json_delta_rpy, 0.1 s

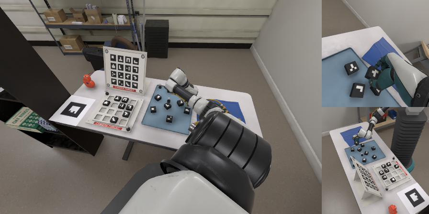R 274 -656 86, 0 0 -100, -72 -69 0, 21, tips 15 21 124, 16 71 125, 6 44 67, -10 40 60, -21 41 54. Base. Head -50 51. Camera 41 -65 732, 40 -48 -78, -77 -64 0

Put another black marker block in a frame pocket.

{"arm": {"position": {"x": 16.7, "y": 21.0, "z": 0.6}, "rotation": {"roll": 0.2, "pitch": 0.1, "yaw": 3.9}, "grip": 0.06, "little": {"little_x": -0.3, "little_y": 0.0, "little_z": -1.0}}}
